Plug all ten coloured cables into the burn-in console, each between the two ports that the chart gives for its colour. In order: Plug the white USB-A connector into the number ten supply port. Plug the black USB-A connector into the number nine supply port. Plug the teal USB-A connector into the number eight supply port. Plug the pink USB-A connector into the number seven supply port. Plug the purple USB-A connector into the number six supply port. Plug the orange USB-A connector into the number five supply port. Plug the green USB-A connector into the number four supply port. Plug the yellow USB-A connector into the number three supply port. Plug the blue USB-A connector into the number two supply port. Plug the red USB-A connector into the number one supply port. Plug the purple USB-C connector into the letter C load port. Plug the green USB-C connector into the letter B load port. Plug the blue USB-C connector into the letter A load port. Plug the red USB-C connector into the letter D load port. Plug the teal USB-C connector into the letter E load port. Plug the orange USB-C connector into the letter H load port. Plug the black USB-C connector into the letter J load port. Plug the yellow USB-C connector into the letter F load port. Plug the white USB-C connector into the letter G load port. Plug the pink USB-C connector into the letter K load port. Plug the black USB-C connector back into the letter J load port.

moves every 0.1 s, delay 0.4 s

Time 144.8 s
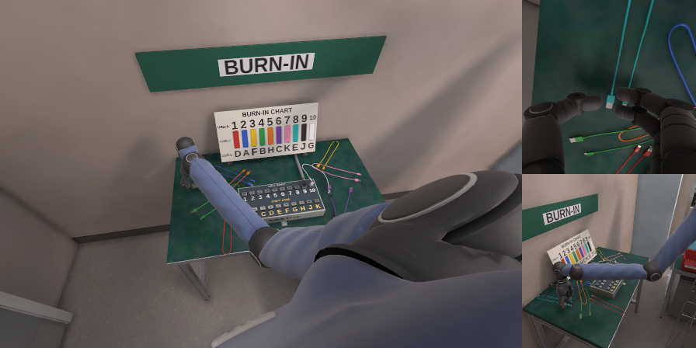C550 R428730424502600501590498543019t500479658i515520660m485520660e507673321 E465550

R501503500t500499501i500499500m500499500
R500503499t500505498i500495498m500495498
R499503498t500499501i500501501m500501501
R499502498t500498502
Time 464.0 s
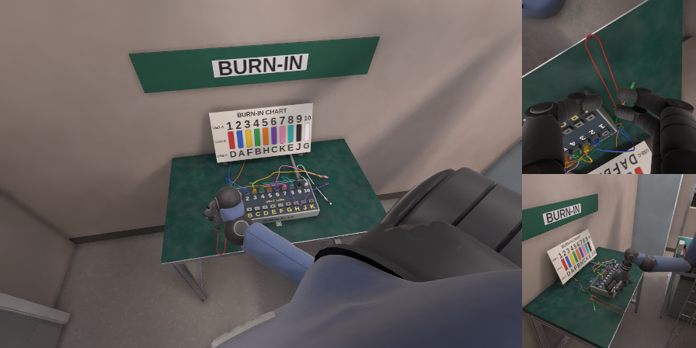C550 R465711365486597518405481526020t500478659i515521660m485520660e570688281 E465550

R500518498498495498500
R500509499500499500500e498501498
R500503499
hold
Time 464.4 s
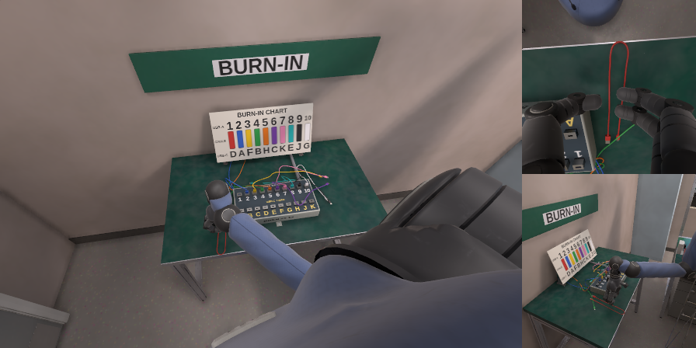C550 R464726364500600500400500493020t500478659i515521660m485520660e559689282 E465550

hold
R499500499
R499502498
R499504498
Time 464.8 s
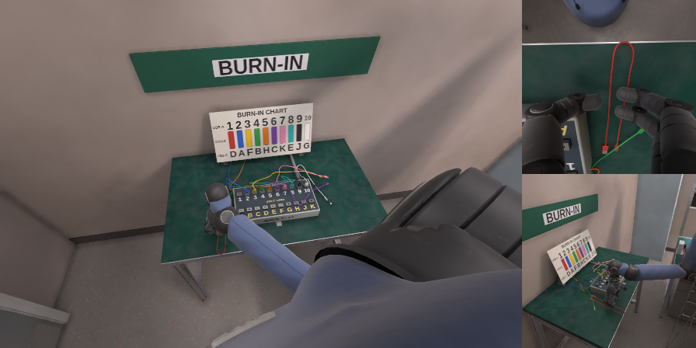C550 R464728364500600500400500492020t500478659i515521660m485520660e558689282 E465550

R500504499
R500504499
R499505499
R499505499
R500504499
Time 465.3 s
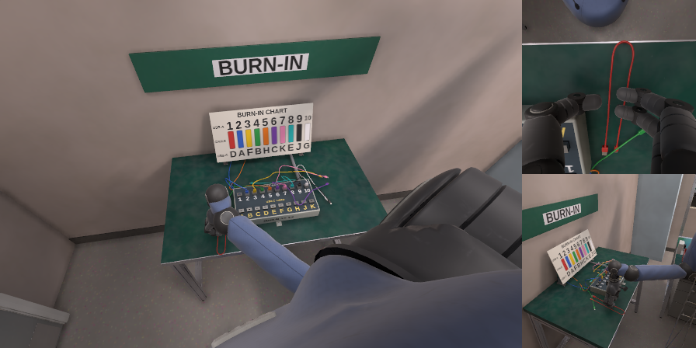C550 R464730364500600500400500492020t500478659i515521660m485520660e558689281 E465550

R500504499
R499504499
R499503499
R500502499
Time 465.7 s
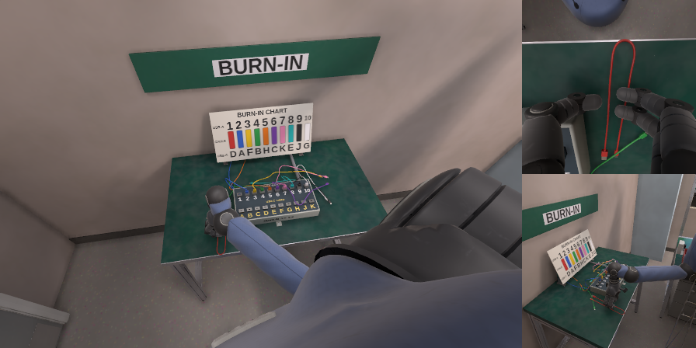C550 R464733364500600500400500492020t500478659i515521660m485520660e557689279 E465550

R500502499
R500503498
R499503498
hold
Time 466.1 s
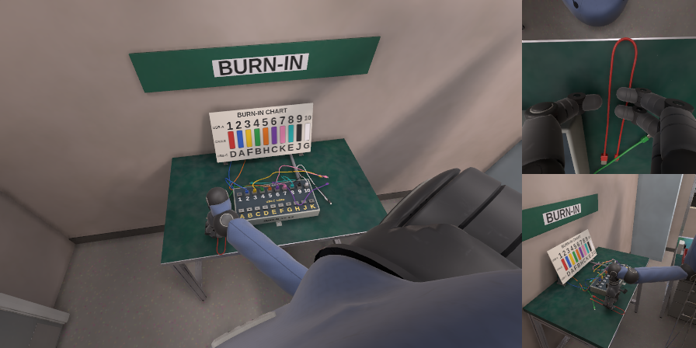C550 R464735364500600500400500492020t500478659i515521660m485520660e557690278 E465550

R500499499
hold
hold
hold
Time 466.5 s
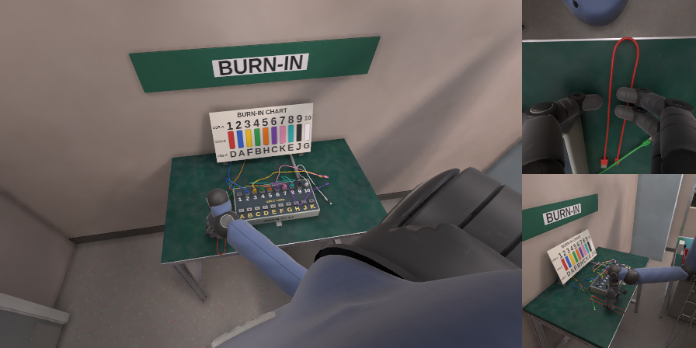C550 R464736364500600500400500492020t500478659i515521660m485520660e556690278 E465550

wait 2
Rt500504500i500497500m500496500
R499498499t500506500i500495500m500495500
Ri500495500m500495500
Rt500504500i500495500m500495500
Rt500503500i500495500m500495500
Rt500503500i500495500m500495500
